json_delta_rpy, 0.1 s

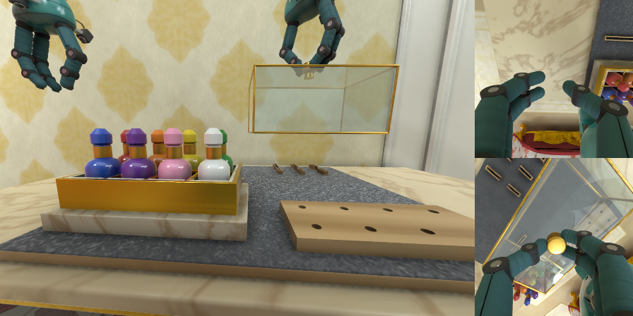R 512 -97 1050, -3 -5 -100, -70 -71 6, 14, tips 0 -15 144, 12 17 146, -12 16 146. L 465 373 1020, 1 -1 -100, 0 -100 1, 22, tips 0 20 145, 12 -19 146, -12 -19 147. Base. Head 5 8. Camera 182 8 918, 99 9 -14, 9 -100 0

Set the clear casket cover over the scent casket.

{"right": {"position": {"x": -8.6, "y": 17.3, "z": 9.1}, "grip": 0.00}, "left": {"grip": 0.18}}
